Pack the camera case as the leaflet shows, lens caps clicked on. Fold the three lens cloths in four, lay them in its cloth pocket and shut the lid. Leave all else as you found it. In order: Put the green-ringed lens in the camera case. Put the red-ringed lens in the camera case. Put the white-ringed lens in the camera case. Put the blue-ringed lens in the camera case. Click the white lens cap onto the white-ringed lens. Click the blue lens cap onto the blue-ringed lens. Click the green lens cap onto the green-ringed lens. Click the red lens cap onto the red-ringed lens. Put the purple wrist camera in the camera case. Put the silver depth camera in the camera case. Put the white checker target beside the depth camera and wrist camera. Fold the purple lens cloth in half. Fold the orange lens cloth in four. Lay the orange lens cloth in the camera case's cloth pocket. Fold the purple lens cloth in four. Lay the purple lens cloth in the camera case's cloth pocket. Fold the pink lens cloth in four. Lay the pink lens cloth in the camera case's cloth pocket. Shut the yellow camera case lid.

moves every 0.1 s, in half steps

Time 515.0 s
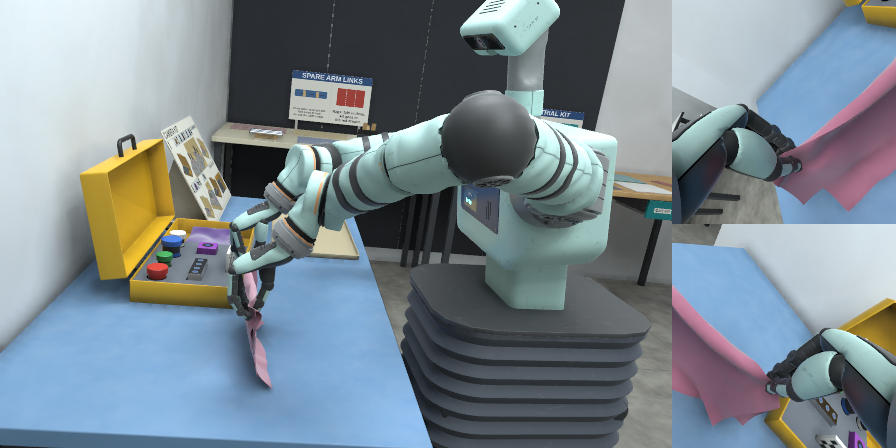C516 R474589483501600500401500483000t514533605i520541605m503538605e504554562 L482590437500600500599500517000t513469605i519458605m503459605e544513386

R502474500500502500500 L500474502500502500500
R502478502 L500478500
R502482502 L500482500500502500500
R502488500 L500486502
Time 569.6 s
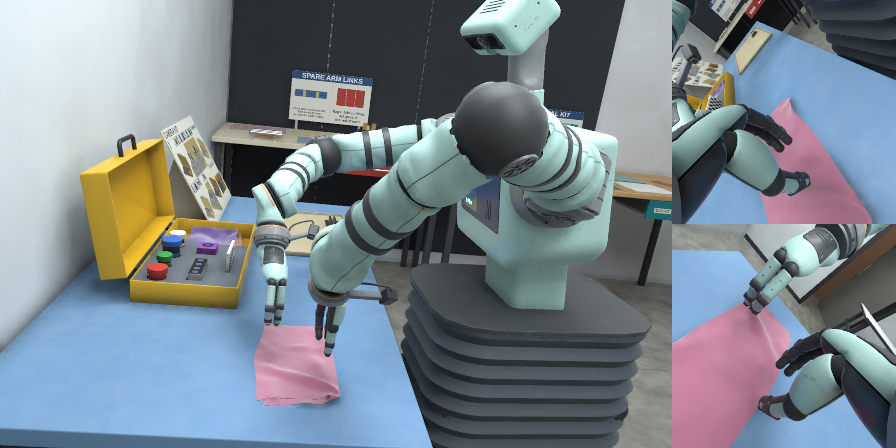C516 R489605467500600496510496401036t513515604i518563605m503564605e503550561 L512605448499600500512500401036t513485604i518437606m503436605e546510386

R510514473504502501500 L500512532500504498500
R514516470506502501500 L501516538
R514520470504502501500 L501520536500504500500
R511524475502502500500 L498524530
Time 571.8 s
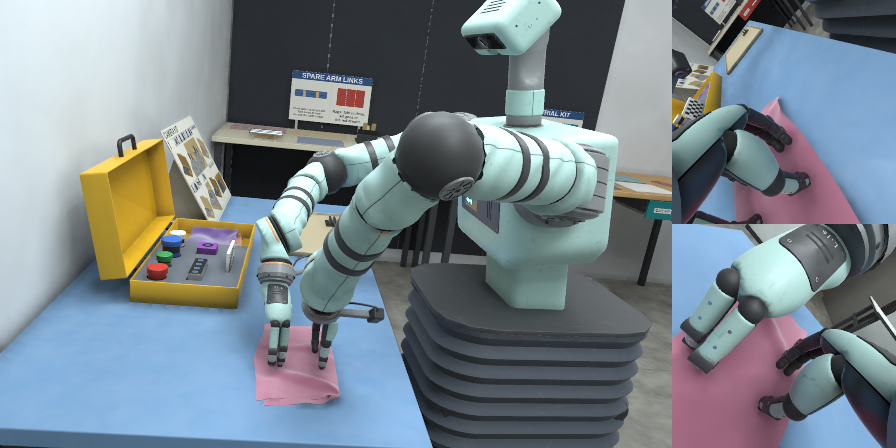C516 R492617457500600500508500400036t513515605i518563605m504563605e506557549 L511617459500600501508501400036t513485604i518437606m503436605e534519394

Rt500500501
hold
Rt500505500i500496500m500495500 Lt500495500i500506500m500505500
Rt500506500
R502504502i500495500m500495500 Lt500495500i500506500m500505500
R502502502t500505500i500495500m500495500 Lt500496500i500506500m500505500
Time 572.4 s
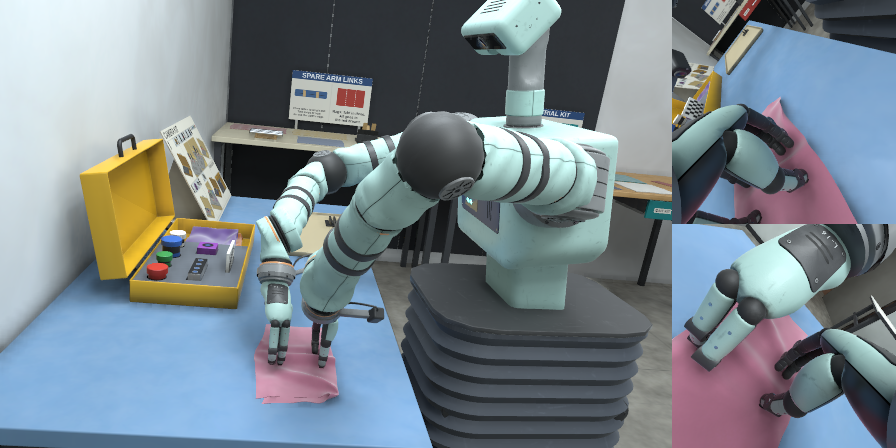C516 R492617457500600500508500400028t512518605i517559605m504558605e506557549 L511617459500600501509501400027t513481604i518442606m503441605e534519394

Rt500505500i500495500m500495500 Lt500496500i500506500m500505500
Rt500506500i500495500m500495500 Lt500496500i500506500m500505500
Rt500506500i500495500m500495500 Lt500495500i500507500m500505500
Rt501506500i500495500m500495500 Lt500495500i500507500m500505500
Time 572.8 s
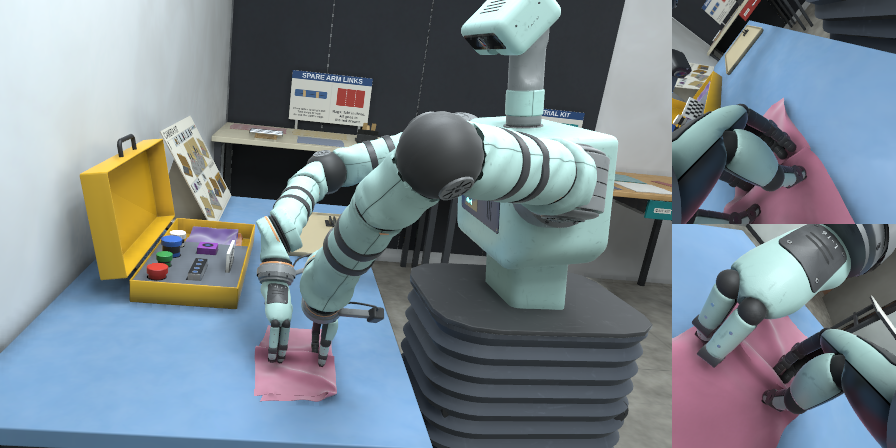C516 R492617457500600500508500400017t512523605i517553605m504552605e506556549 L511617459500600501508501400016t513477605i518449606m503448605e534519394

Rt501506500i500495500m500495500 Lt500495500i500507499m500505500
Rt500507500i500495500m500495500 Lt500495500i500508499m500505500
Rt500507500i500495500m500495500 Lt500495500m500505500
Rt500507499i500494500m500495500 Lt500494500i500506499m500505500
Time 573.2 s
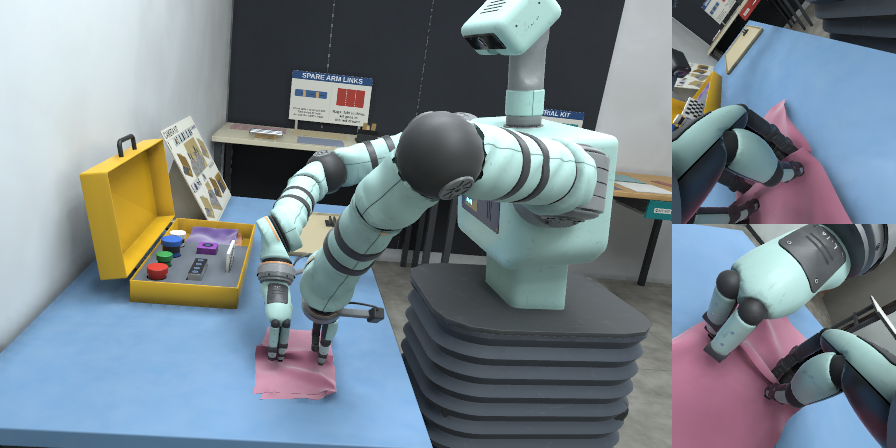C516 R492617457500600500508500400005t512529605i518547606m504546605e506556549 L511617459500600500509500400005t512473605i518456606m503454605e534519394

Rt500508499i500494500m500495500 Lt500494500i500506499m500505500
Rt500503499i500493499m500494500 Lt500496500m500505500
Ri500493498m500494499 Lt500498499m500506500
Rt500506499i500496499m500498499 Lt501496498i500502499
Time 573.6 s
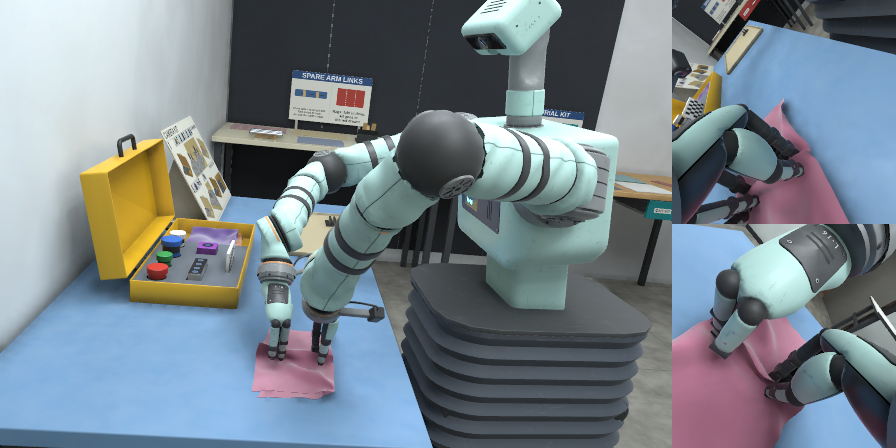C516 R492617457500600500508500400001t513529605i518543606m504541606e506557549 L511617459500600500509500400002t512474606i518460605m503458606e534519394

Rt501512497i499494498m500498498 L502502500t501488497i499505498m500502498
Rt501517494i499491496m500497497 Lt502482495i499507497m501502497
Rt501519493i499489495m500495497 Lt503479494i499509496m501504497
hold
Lm500504498
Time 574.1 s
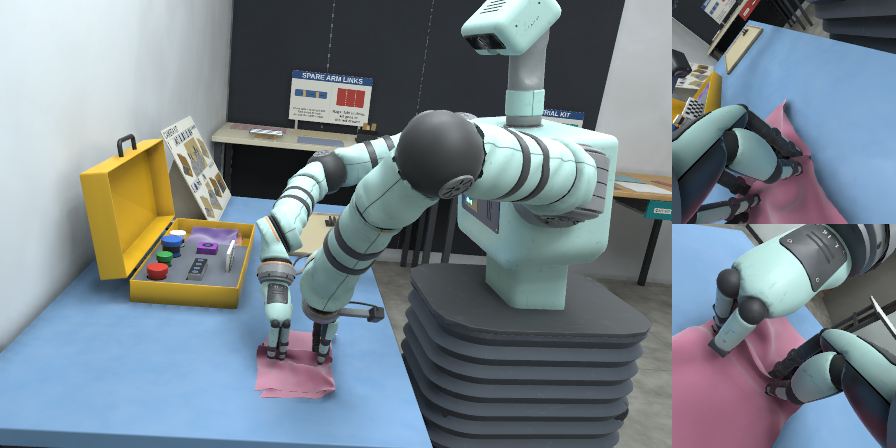C516 R492617457500600500508500400000t513532605i520543606m503542605e506556549 L511617459500600500509500400000t511471605i521463604m504458605e534519394

Rt501517494i497489496 Li496506497
R502504502
hold
Li497508496
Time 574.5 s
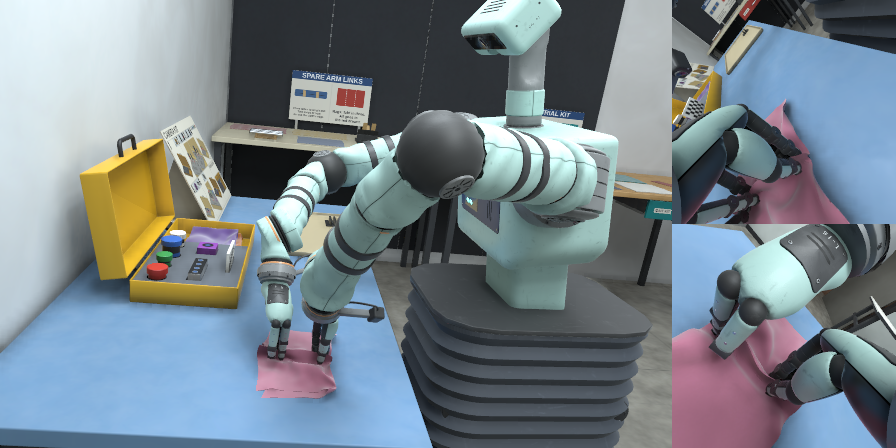C516 R493617457500600500508500400000t513531605i518542606m503542605e506557549 L511617459500600500509500400000t511470605i519460605m504458605e534519394

Lt503482494
hold
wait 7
R499500504 L502498500
R499496504 L502494500
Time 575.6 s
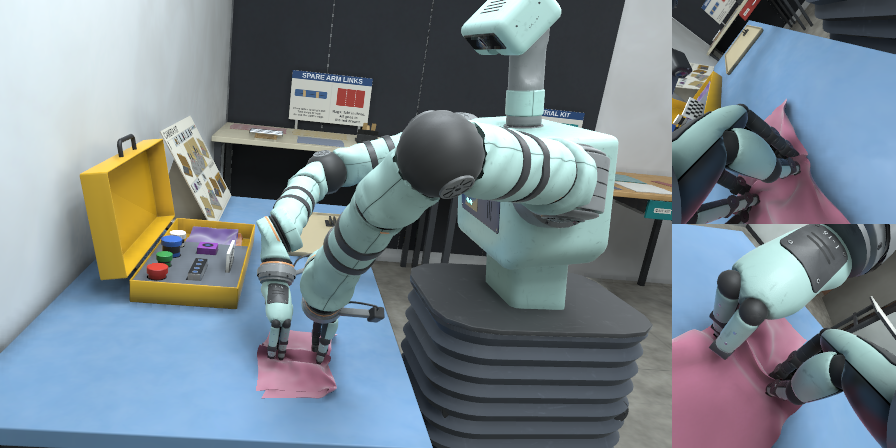C516 R493617457500600500508500400000t513531605i518542606m503542605e506556549 L511617459500600500508500400000t510470605i516460605m503458605e534519394

R499488504 L502486502
R500480502500500502500 L504478503
R502472502 L504474503
R504466503 L504470503498502500500
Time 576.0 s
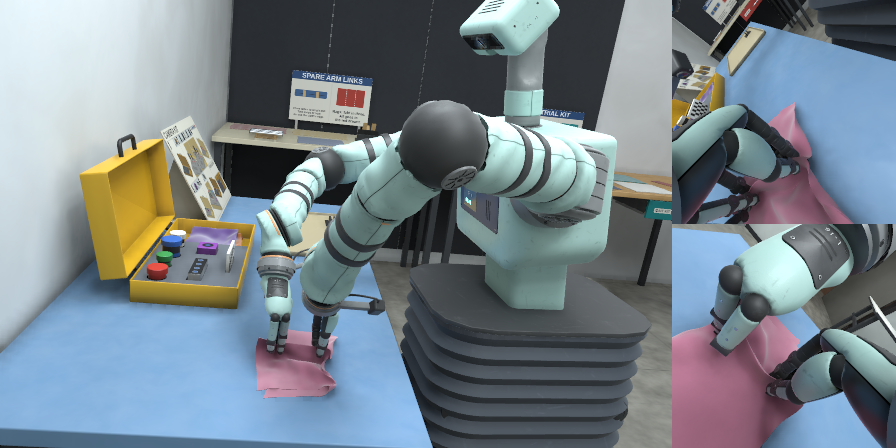C516 R492614457500600500508500400000t513531605i518542606m503542605e505554550 L510613459500600500509500400000t509469605i516459605m503458605e535515394

R502466502 L504468503
R499468504 L502468502
R502468502 L502468502
R502468502 L504468503
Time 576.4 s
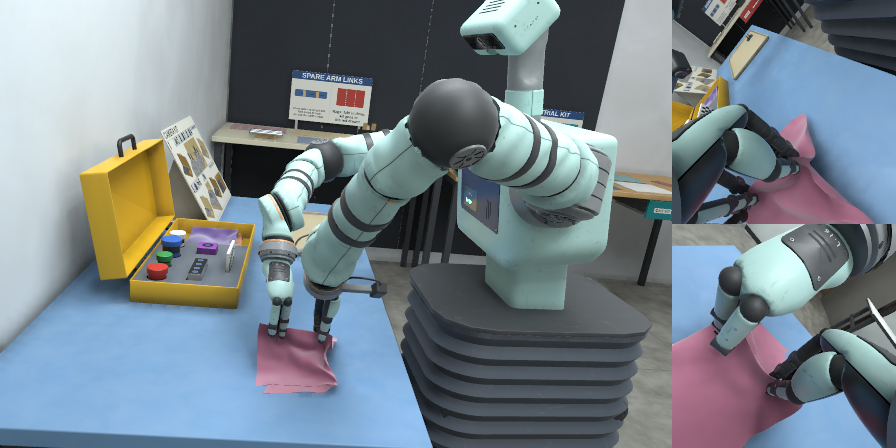C516 R492608458500600500508500400000t513531605i518542606m503542605e503550551 L511608459500600500508500400000t509469605i516459605m503458605e537510394

R502466502 L502466502
R502466502 L502466502
R502468502 L504468501
R502468502 L502468502
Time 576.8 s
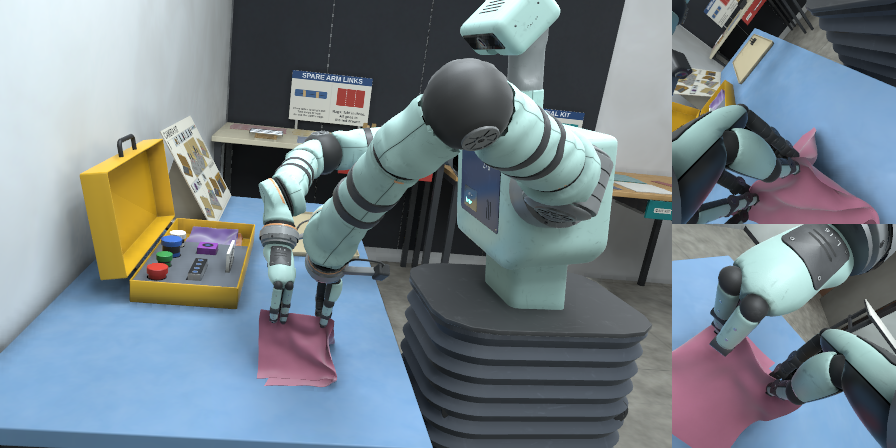C516 R492600457500600500508500400000t513531605i518542606m503542605e503546551 L511600459500600500508500400000t509469605i516459605m503458605e540504394

R502468502 L502468502
R502468502 L504468503
R502468502 L504468503
R502468502 L502468502
